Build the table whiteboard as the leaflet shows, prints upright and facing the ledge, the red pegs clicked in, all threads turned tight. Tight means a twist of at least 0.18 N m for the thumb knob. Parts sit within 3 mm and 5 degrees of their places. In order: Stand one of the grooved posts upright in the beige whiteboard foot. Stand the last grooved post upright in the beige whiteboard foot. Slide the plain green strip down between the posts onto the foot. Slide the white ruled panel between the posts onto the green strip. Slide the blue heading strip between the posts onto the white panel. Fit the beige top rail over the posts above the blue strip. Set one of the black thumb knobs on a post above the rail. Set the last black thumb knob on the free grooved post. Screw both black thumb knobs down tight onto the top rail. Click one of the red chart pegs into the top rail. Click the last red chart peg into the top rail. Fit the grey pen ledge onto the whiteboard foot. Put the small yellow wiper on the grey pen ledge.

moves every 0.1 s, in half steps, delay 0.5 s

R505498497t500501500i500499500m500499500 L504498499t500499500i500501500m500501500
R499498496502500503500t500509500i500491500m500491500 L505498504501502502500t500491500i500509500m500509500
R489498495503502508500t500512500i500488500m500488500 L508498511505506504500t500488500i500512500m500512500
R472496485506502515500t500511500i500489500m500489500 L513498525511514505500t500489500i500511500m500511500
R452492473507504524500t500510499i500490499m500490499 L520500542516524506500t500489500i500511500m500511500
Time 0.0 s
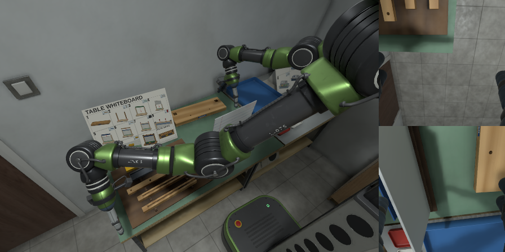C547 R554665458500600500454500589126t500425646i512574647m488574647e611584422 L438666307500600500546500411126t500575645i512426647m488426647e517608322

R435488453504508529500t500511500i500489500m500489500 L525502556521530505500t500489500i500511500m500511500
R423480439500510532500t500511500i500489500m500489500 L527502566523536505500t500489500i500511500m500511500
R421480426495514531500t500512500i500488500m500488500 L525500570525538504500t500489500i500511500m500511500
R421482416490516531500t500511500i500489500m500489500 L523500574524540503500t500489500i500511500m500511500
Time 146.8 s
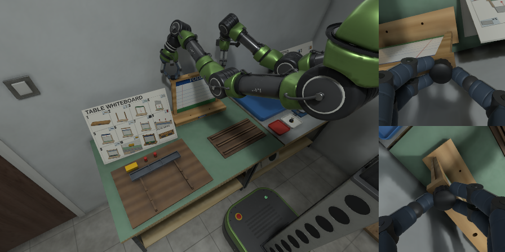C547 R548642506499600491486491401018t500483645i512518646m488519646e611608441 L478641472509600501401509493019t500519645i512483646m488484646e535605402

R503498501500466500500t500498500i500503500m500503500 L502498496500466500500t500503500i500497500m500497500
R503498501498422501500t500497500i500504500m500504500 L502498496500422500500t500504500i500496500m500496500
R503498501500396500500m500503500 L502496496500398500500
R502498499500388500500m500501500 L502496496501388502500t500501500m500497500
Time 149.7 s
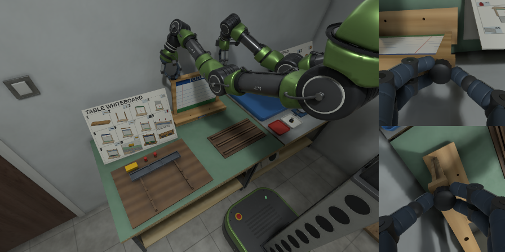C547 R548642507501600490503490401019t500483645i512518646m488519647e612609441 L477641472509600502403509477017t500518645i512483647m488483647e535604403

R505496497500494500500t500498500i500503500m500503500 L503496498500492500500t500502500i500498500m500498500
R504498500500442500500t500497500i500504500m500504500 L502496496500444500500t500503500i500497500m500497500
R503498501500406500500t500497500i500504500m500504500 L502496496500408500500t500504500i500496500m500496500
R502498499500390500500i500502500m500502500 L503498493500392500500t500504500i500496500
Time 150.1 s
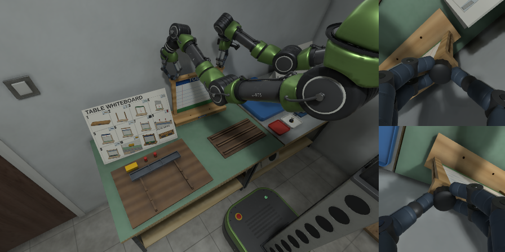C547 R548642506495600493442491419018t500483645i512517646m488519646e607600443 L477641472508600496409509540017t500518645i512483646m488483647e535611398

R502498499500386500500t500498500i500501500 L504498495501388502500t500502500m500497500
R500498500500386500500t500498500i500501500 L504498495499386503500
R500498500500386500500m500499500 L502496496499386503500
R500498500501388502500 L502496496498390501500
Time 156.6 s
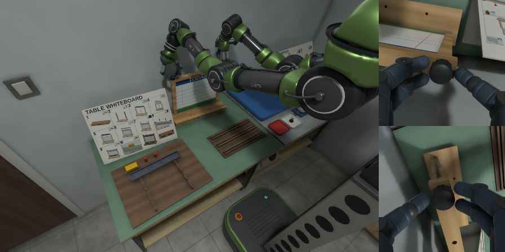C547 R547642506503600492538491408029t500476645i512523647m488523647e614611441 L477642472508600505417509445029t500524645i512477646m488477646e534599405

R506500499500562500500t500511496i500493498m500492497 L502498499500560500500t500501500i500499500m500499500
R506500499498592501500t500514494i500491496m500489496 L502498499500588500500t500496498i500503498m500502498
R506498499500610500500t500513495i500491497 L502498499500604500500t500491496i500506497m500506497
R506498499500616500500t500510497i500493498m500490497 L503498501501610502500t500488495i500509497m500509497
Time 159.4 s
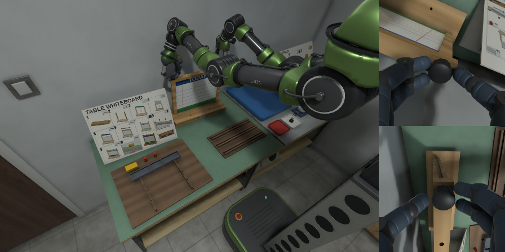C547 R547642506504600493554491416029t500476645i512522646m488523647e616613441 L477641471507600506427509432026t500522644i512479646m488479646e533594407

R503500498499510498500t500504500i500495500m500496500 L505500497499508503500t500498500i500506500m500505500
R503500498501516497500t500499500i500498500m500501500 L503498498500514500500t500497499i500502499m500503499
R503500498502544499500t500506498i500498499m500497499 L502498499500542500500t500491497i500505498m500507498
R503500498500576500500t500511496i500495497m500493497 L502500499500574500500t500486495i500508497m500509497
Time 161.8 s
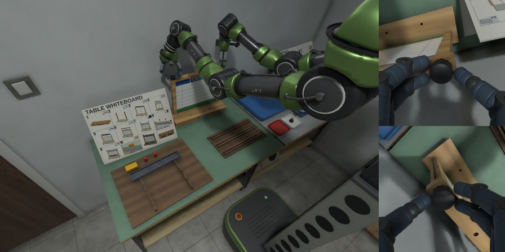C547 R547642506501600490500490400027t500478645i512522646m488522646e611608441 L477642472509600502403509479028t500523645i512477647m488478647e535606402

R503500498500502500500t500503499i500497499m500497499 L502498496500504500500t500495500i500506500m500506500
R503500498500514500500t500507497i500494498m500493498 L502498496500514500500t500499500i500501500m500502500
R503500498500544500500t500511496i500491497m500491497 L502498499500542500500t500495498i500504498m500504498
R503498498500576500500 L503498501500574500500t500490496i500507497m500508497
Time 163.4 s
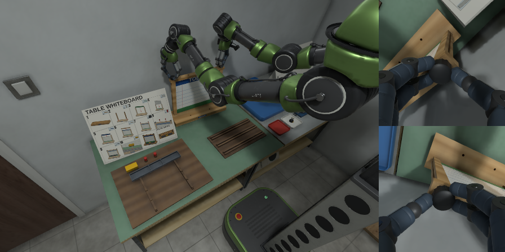C547 R548642506495600493436491424019t500481644i512517646m488518646e607600443 L477642472508600496411509546017t500518645i512483647m488484647e535611398

R502498499501386502500t500499500i500502500m500501500 L502496496501390502500t500501500m500497500
R502498499501386502500t500498500m500501500 L502498496499388503500t500501500
R500498500501386502500i500502500m500501500 L502496496498388501500
R500498500501388502500m500501500 L503498493498392501500
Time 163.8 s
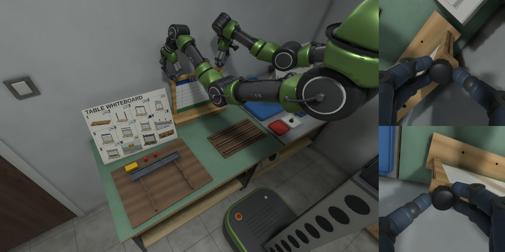C547 R547642506495600492440491421024t500479645i512520646m488521646e606598443 L477642472508600496409509541023t500521645i512480647m488481647e535611398

R500498500501408502500t500499501 L503496493499410503500
R502498499501432502500t500499501 L503496493499434503500
R503498498500460500500 L504496495500462500500
L502496496500482500500
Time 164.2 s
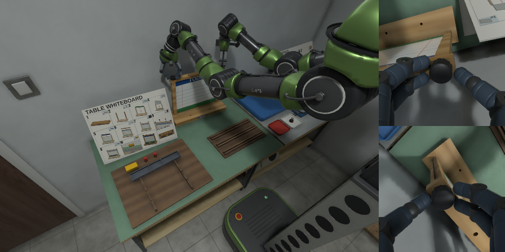C547 R547642506500600490500490400027t500478645i512522646m488522646e611608441 L477642472509600502403509480028t500523645i512478647m488477647e535606402

R503498498500494500500
hold
hold
R503500498500504500500t500504500i500497500m500497500 L505498497500504500500t500497500i500505499m500506499
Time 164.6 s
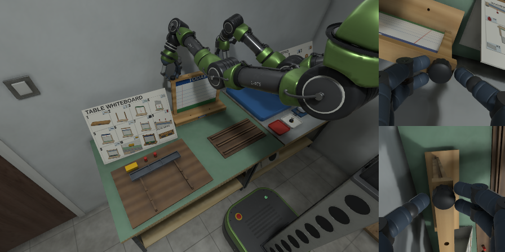C547 R547642506505600492549491413029t500476645i512522646m488522646e615612441 L477642471506600505424508436029t500524645i512478647m488477647e533597406

R503500498501506502500t500505500i500491500m500491500 L506498499502506499500t500490500i500506499
R503500498501508502500t500505500m500494501 L505500497502508499500t500493501i500505500m500506500
R503500498501516502500t500505500i500496500m500496500 L503498498502514499500t500499500i500504500m500505500
R503500498500544500500t500502499i500501500m500499499 L503500498500542500500t500498498i500502499m500503499
R505500497500576500500t500506498i500497499m500495498 L503500501500574500500t500493496i500506497m500507497
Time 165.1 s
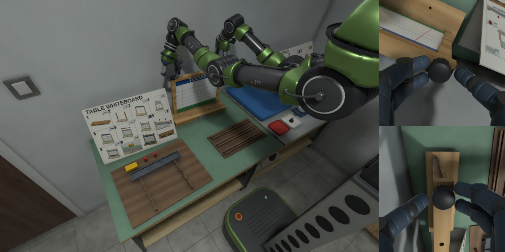C547 R547641506505600492553491416029t500476646i512522646m488522646e615612441 L477641471506600506427508432029t500524645i512478647m488477647e533595407

R506500499500602500500t500511496i500493498m500491497 L503500501500598500500t500487495i500508497m500509496
R506498499500612500500t500513495i500490496m500488496 L503498501500608500500t500491497i500505498m500506498
R506498499500616500500i500491497 L502498499501610502500t500491497i500505499m500506498
R504498500502616499500i500491497m500488496 L503498501501612502500t500490497m500507498
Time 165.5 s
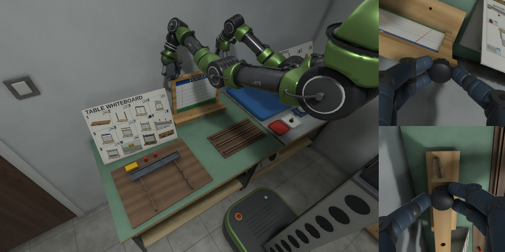C547 R547642506504600493550492414020t500480646i512516647m488518647e615613441 L477641471507600506424509435021t500519646i512481647m488481647e533596406

R505498497502616499500 L503496501501610502500i500506498
R505498497502610499500t500509497i500493498m500492498 L504498502501604502500t500492497i500505498m500506498
R508498498499586498500t500503499i500495498m500501500 L503498501501580502500t500498499i500502499m500502499
R508498498499552498500t500499500i500497499m500508502 L503498501503548501500t500502501i500501500m500500499
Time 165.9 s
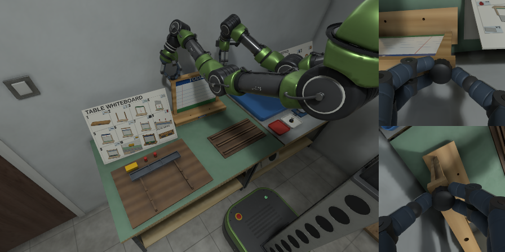C547 R548642506500600491502491400018t500482645i512516646m488518647e612610440 L477642472509600502403510477019t500519645i512483646m488483646e535604403

R508498498497494499500t500498500i500498499m500510502 L501498497500494500500t500505501i500501500m500499500
R508498498497444499500t500496500i500499499m500508501 L500498496500446500500t500506501i500501499m500498500
R506498499499406498500t500496500i500500499m500506501 L500498496500410500500t500504500
R503498501500390500500t500497500 L502496496500394500500m500498500
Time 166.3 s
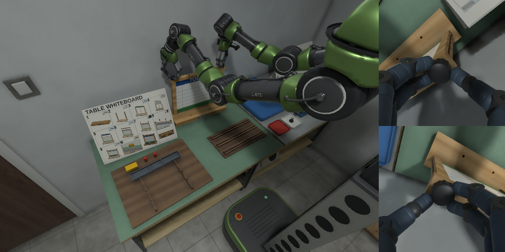C547 R547642506494600494441491420017t500481645i512520647m488511645e607601442 L477642472508600496408509539019t500517644i512481646m488481647e535611398

R503498501500384500500i500502499m500502500 L502496496500390500500i500499500
R500498500501384502500i500502500 L502496496498388501500t500501500
R500498500501384502500i500502500 L502498496498388501500m500499500
R499498498501388502500 L503496493498392501500
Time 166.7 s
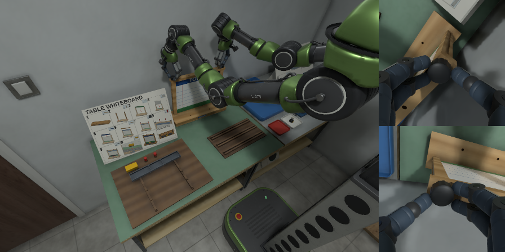C547 R547642506494600493434491425023t500480645i512520647m488519646e607599443 L477642472508600496412509547024t500521645i512479647m488480647e535612398

R502498499501406502500 L503496493499410503500t500501501i500499501
R502498499501432502500t500503500i500496500m500496500 L503496493499434503500t500497501i500503501m500505500
Rt500509500m500495500 Lt500491500i500504500
R502498499501488502500t500504500i500495500m500495500 L503498498500488500500t500495500i500506500m500505500
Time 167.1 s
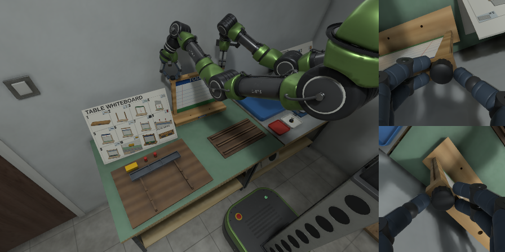C547 R547642506500600491492491401028t500477645i512521646m488522647e611608441 L477642472510600502401510488027t500523645i512478646m488478647e535606402

R503498498500502500500t500504500i500495500m500495500 L503498498499504498500t500494500i500506500m500505500
R503498498500514500500t500502499i500498499m500497499 L503498498499514498500t500498499i500502499m500502499
R505498497500544500500t500508497i500496498m500495498 L503498498500544500500t500492497i500505498m500505498
R505498497500578500500t500513495i500493497m500491497 L502498499500574500500t500488495i500508497m500509497
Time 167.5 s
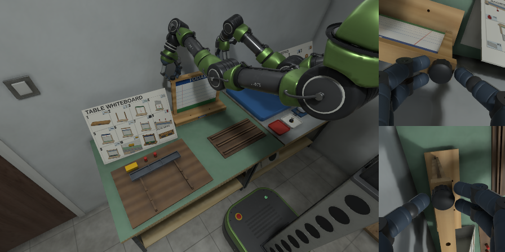C547 R547642506504600492546491412028t500477645i512522646m488522647e615612441 L477642471507600506422509438028t500523646i512478647m488478647e533597406

R506498499500602500500t500513495i500492497m500490496 L503498501501598502500t500487494i500510496m500510496
R506496499500612500500t500508498i500495499m500493498 L503496501501608502500t500487495m500510496
R506496499502616499500t500509497i500494498m500491497 L503496501501610502500
R505496497502616499500t500510497i500493498m500490497 L503496501501612502500i500509497
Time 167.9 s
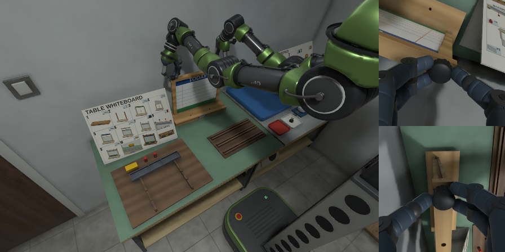C547 R547642506504600492550491414021t500481646i512518647m488519647e615613441 L477642471507600506424509436019t500518646i512482647m488482647e533595406

R504496495502616499500t500512495i500492497 L504496502502610499500m500509497
R505496497500610500500t500509497i500494498m500493498 L507496503502606499500t500490497i500505499m500508498
R508498498499586498500t500503499i500496499m500501500 L505496501502582499500t500496499i500502499m500503499
R510498497499552498500t500499500i500497499m500507502 L503496501503552501500t500501500i500501499m500499500
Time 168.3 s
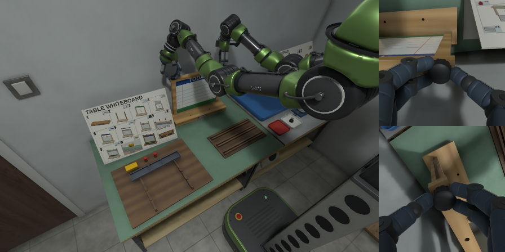C547 R548642506500600490503490400019t500482645i512518646m488519647e612610441 L477642472509600502403509478017t500517645i512483646m488483646e535604403

R510498497499496498500t500497500i500498499m500509502 L501498497501512502500t500504500i500502499m500497500
R510498497499444498500t500495500i500500499m500508501 L501498497500480500500t500506501i500502499m500496500
R506498499499406498500 L501498495500458500500t500505500i500501499
R503498501500390500500 L502496496500450500500
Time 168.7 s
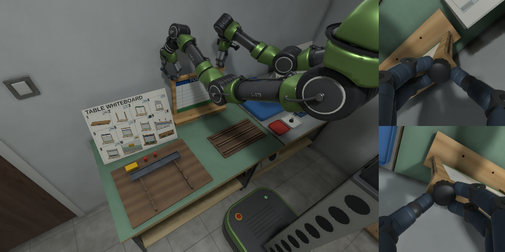C547 R547642506494600493442491419018t500482645i512521647m488512645e607601442 L477642472509600496408509539018t500517645i512481647m488482646e535611398

R500498500500386500500t500498500 L502498496500446500500t500502500
R500498500500384500500i500501500 L502498496500446500500t500502500i500499500
R500498500500384500500 L502498499500446500500i500499500m500499500
R502498499501388502500 L503498498500450500500
